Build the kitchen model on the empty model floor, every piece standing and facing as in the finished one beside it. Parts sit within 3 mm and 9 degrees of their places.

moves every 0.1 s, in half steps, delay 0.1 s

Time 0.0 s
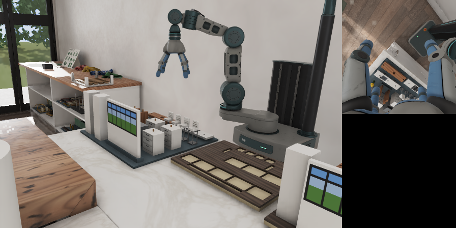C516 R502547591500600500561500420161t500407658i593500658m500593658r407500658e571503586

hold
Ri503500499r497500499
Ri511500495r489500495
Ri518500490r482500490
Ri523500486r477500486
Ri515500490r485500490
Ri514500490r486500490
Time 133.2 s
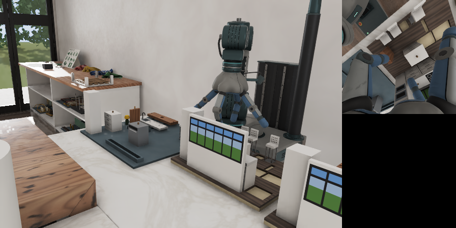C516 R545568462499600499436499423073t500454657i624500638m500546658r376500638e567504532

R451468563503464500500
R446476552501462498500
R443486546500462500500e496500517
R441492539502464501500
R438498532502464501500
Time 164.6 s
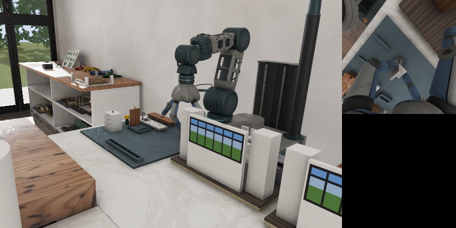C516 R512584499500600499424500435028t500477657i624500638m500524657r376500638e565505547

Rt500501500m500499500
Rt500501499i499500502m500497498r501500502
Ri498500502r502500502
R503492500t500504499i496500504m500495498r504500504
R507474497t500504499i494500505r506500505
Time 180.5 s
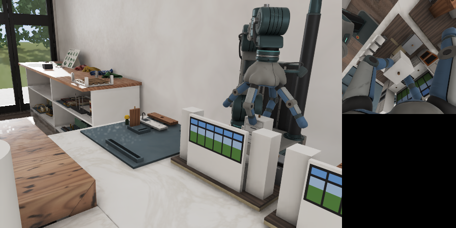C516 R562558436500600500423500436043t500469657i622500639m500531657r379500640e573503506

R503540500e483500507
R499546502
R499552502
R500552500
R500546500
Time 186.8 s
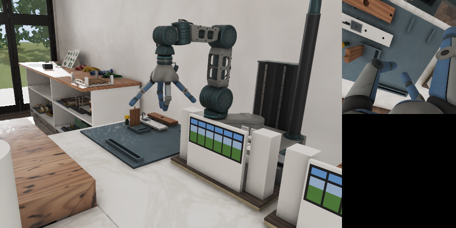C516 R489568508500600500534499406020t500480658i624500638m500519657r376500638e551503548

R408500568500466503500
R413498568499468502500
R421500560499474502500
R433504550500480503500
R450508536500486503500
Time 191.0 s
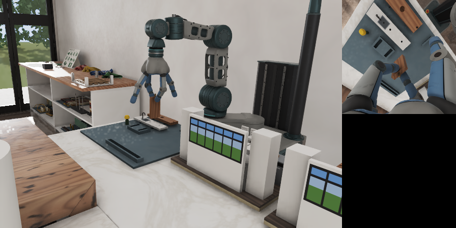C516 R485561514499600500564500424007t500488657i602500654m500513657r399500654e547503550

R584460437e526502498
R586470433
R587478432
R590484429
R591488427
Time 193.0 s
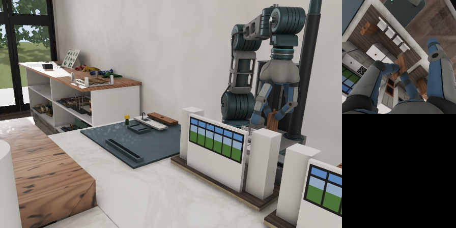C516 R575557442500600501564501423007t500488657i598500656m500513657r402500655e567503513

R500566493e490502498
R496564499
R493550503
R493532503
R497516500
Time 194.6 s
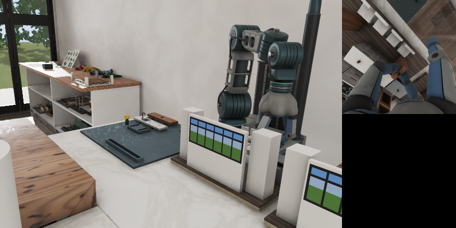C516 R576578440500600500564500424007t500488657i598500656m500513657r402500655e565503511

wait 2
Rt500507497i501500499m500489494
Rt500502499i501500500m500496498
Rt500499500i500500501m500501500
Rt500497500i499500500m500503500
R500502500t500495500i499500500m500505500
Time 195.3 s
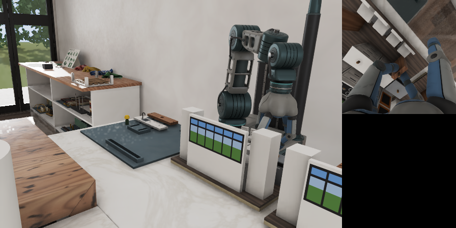C516 R576579440500600500564500424009t500487657i599500656m500514657r402500655e565503511

Ri502500498
Rt500497500i505500497r492500496
Rt500498500i511500493r483500490
Ri514500491m500501500r482500489
Rt500499500i513500491r483500488
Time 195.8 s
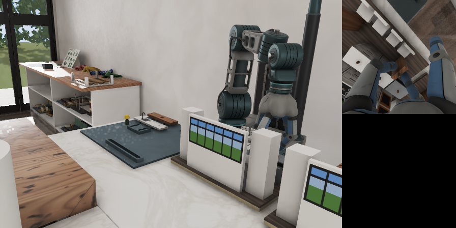C516 R576579440500600500564500424019t500481657i605500652m500519657r392500650e565503511

Ri514500490r488500491
Ri512500491
Rr495500496
R499496502t500493500m500507500
R499482504t500483500i502500498m500517500
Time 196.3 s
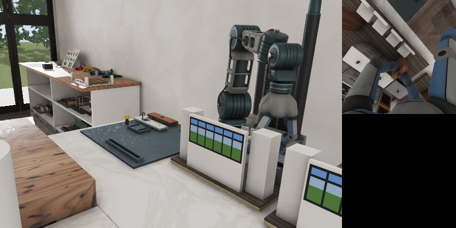C516 R576579440500600500564500424021t500480657i622500640m500520657r377500639e565503511

R499464512499502502500
R499448536499508502500
R497440564500514500500
R479450585501520498500
R459466593503526500500
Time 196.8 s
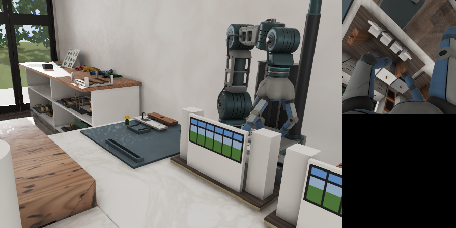C516 R575567450500600499559499419054t500464657i624500638m500536657r376500638e564503519

R437482590502530501500
R422492582502532501500
R410500571503534500500
R403506564503538500500
R402510558501538498500
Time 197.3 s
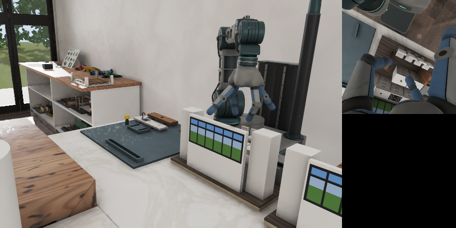C516 R556564471500600500533500406054t500464657i624500638m500536657r376500638e558505542

R405510558500538500500
R409510560500538500500
R415512565502540501500
R420514568502540501500
R425516572500538500500
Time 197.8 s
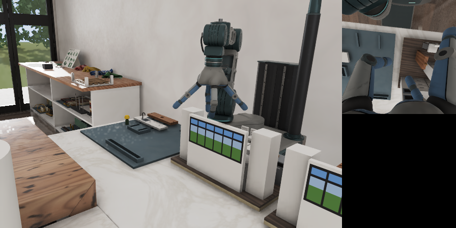C516 R532567488500600500498500400054t500464657i624500638m500536657r376500638e561506553

R429516577500538500500
R431516581502538501500
R433518585502538501500
R433520585502538501500
R427520583502538501500e493494510
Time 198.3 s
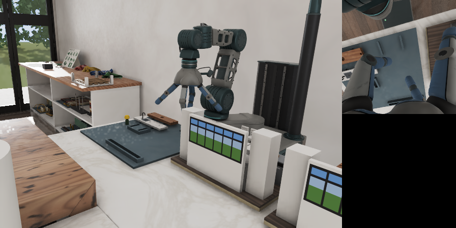C516 R513571509501600500463500407054t500464657i624500638m500536657r376500638e565506559

R422520580502538501500
R417520576500536503500
R415520572500534503500
R416520568502530501500
R418522564502526501500
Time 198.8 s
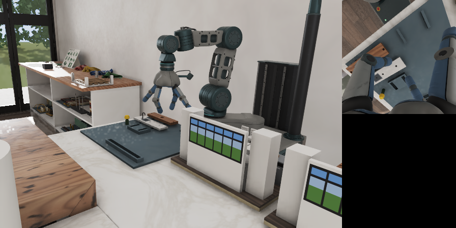C516 R494576528500600500437500422054t500464657i624500638m500536657r376500638e559504558

R429522555500522503500
R443520546500516503500
R461518531500510503500
R476516517502506501500
R488510506
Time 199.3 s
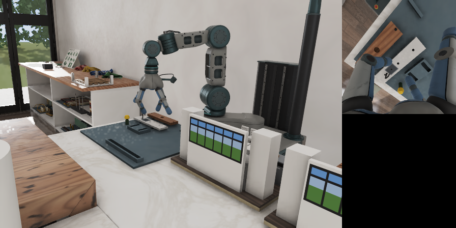C516 R477582542500600500424500435054t500464657i624500638m500536657r376500638e546503557

R497504500
R500500500499500502500
hold
hold
R500514497
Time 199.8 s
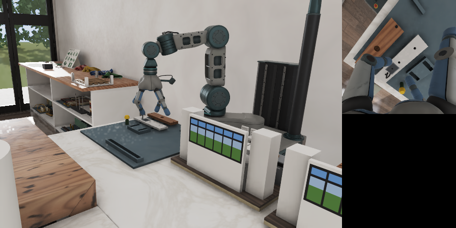C516 R476583543500600500424500436054t500464657i624500638m500536657r376500638e545503557

R501532496
R501546498
R500550500
R500544500
R500532500
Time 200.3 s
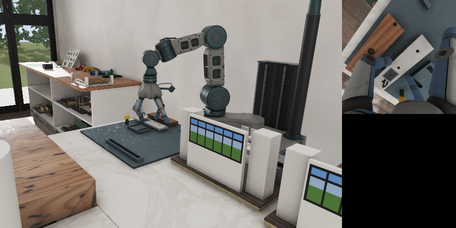C516 R476593542500600500424500436054t500464657i624500638m500536657r376500638e543503557

R501516498
hold
hold
R500500500
Rt500505500m500496500
hold
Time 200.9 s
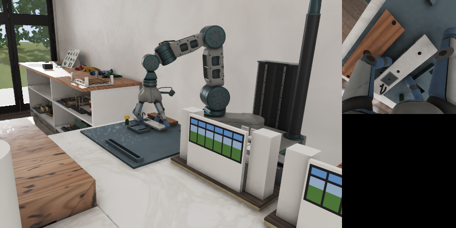C516 R476596542500600500424500436054t500464657i624500638m500536657r376500638e541503556

Rm500496500
Rt500505500m500496500
Rt500501500m500499500
Rt500504499i499500501m500494498r502500502
Rt500507497i496500504m500488495r505500505
Rt500509496i493500506m500484494r507500506
Rt500509496i493500506r507500506
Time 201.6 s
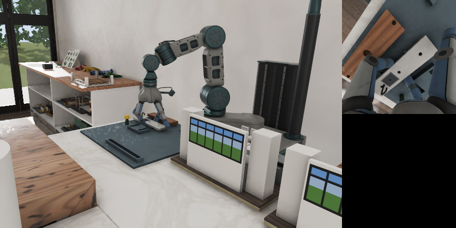C516 R476596542500600500424500436045t500469658i623500639m500533657r377500639e541503556

Rt500509497i493500506r507500505
Rt500509497i493500505r507500505
Ri493500505r507500505
Rr507500505
Rt500508497i502500498r498500498
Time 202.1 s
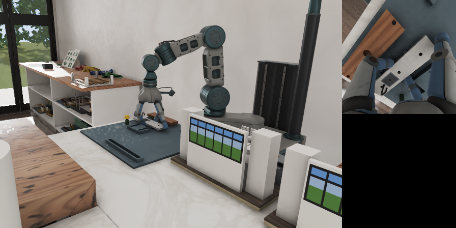C516 R476596542500600500424500436043t500470657i612500648m500532657r388500648e541503556

Ri502500498r497500498
Ri503500498r497500498
Ri505500496r496500497
Ri505500496
Ri503500497r498500498
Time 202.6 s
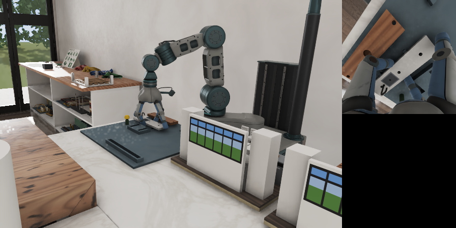C516 R476596542500600500424500436043t500470657i614500647m500532657r387500647e541503556

Ri504500496r497500497
hold
hold
hold
R507486493
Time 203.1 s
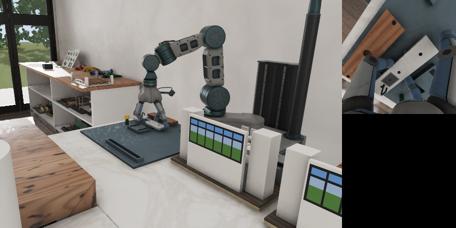C516 R476596542500600500424500436043t500470657i619500641m500532657r383500644e541503556

R518474481
R538466460
R554464440
R566462427
R571464423
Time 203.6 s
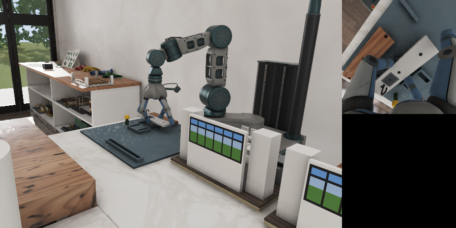C516 R481591536500600500423500436043t500470657i620500641m500532657r383500643e549503555

R573466421e543504501
R574466420
R575464421
R575464421
R574462423
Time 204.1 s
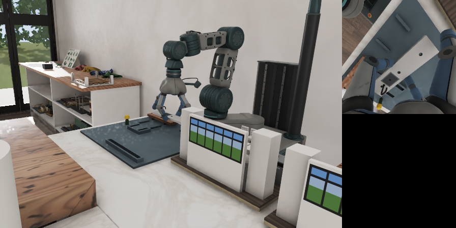C516 R502580514499600500423499436043t500470657i620500641m500532657r383500643e561504555

R571458423
R571458420
R572462419
R572470419
R572478416
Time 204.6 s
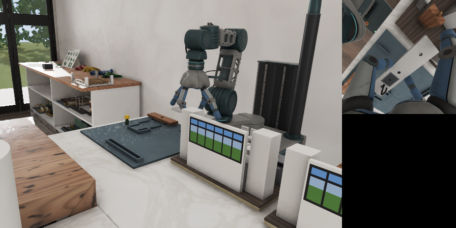C516 R522570493499600500423500436043t500470657i620500641m500532657r383500643e564506551

R571488413
R569496409
R565504408
R563508407
R561512406
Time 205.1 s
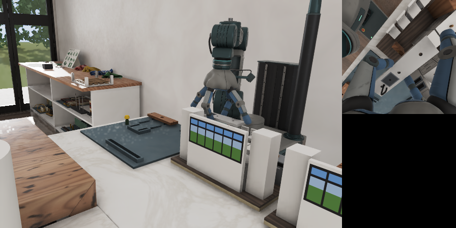C516 R539567472500600501423500436043t500470657i620500641m500532657r383500643e564504538

R560514405
R557518408
R554520413
R549518424
R538518439
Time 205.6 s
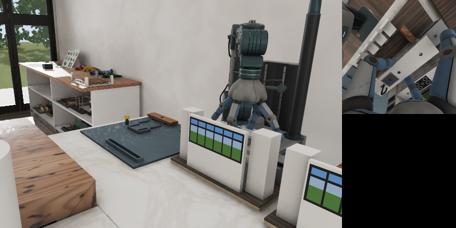C516 R556571446500600501423500436043t500470657i620500641m500532657r383500643e566503517

R524518458
R515516476
R507508490
hold
hold
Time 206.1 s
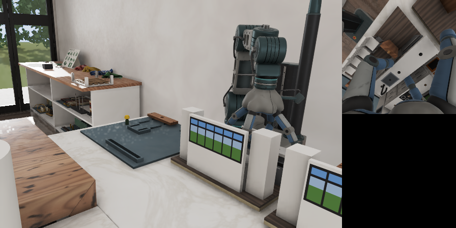C516 R563575436500600500423500436043t500470657i620500641m500532657r383500643e568503507

hold
R500502500
R500506500500500503500
R500508500
R500510500
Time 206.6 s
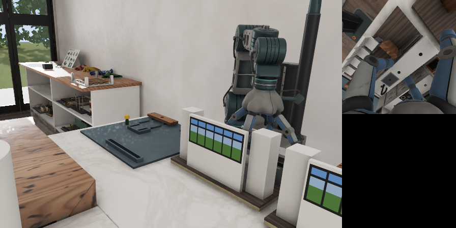C516 R563576436499600500424499436043t500470657i620500641m500532657r383500643e568503507

R500512500
R500512500
R500508500
R499504502
R499502502
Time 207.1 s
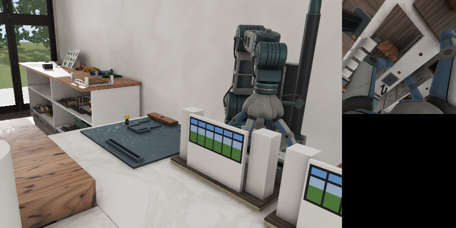C516 R563579435499600500424499436043t500470657i620500641m500532657r383500643e568503507

hold
hold
Rt500504499i502500498m500493498r497500498
Rt500499500i499500500m500500501r501500500
Rt500498500i499500500m500502500r501500500
Rt500497500i499500501m500503500
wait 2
Rt500498500i502500499r497500498
Rt500498500i503500498m500501500r495500497
Ri504500498r497500499
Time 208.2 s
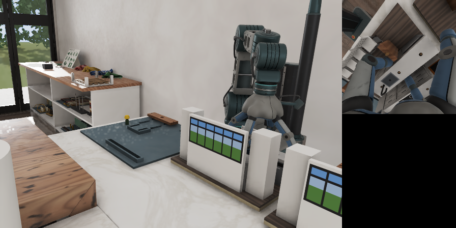C516 R563579436499600500424499436051t500466657i620500641m500535657r382500642e568503507

Rt500499500m500501500r498500499
Rr497500498
Rr497500497
hold
R499492502t500499500m500501500
R495476507i500500499
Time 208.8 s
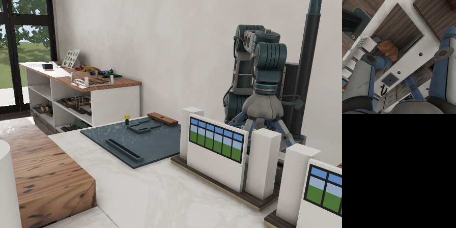C516 R563579436499600500424499436053t500464657i624500639m500536657r377500639e568503507

R485464524
R470458550
R456462572
R447472585e479500578
R444482590501502498500
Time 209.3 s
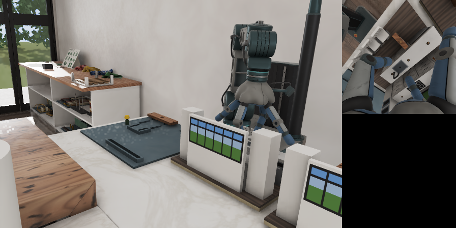C516 R557570445499600500423499436055t500463657i624500638m500537657r376500638e567503517

R442488593
R442492593
R443498595
R442502593
R438504591502502501500
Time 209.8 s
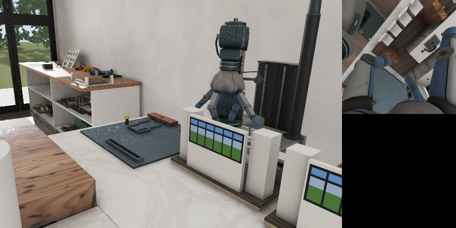C516 R542568469499600499423499436055t500463657i624500638m500537657r376500638e564504539

R435508589
R433514588503502500500
R433520585
R434522583500502500500
R437524585
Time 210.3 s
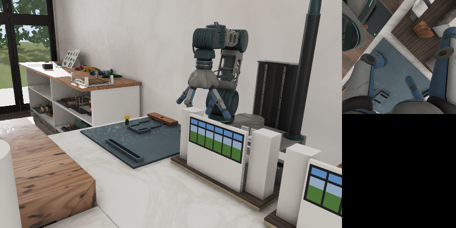C516 R525570493500600500422500437055t500463657i624500638m500537657r376500638e566507553

R442526589502502501500
R445528591
R449528594502502501500
R452528596
R456526597500502500500e498494523
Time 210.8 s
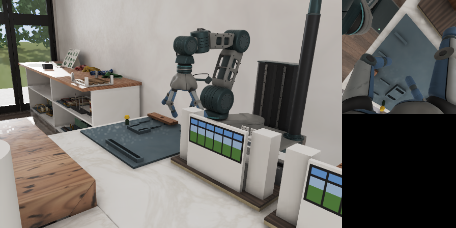C516 R511577514500600500422500438055t500463657i624500638m500537657r376500638e568507559

R456522597
R455520598502502501500
R453518594
R451518590502502501500
R452516581
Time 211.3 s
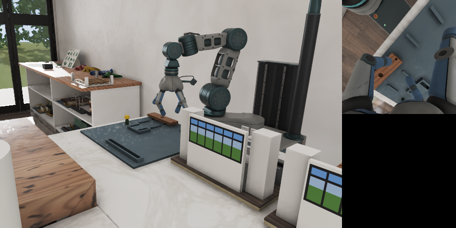C516 R498583543500600500421500439055t500463657i624500638m500537657r376500638e565505563

R460518567
R471518548
R482518529
R490512515
R497506505
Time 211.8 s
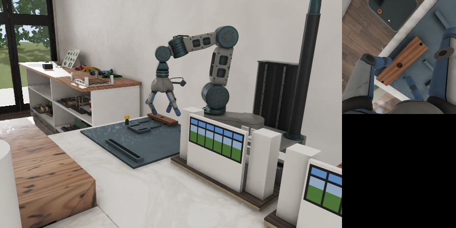C516 R488588559500600500420500439055t500463657i624500638m500537657r376500638e557503565

hold
hold
hold
hold
R500508497
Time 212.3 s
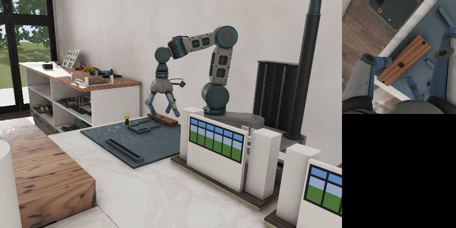C516 R488589560500600500420500440055t500463657i624500638m500537657r376500638e557503565

R500516497
R500522500
R502524501
R500522500
R500516500
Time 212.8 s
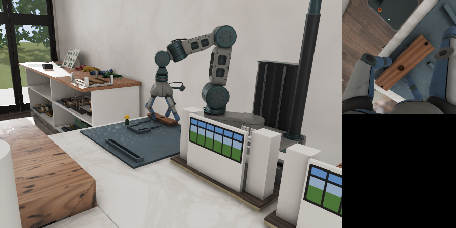C516 R488594559500600500420500440055t500463657i624500638m500537657r376500638e555503565

R500508500
hold
hold
Rt500504500m500495500
hold
Rt500504500
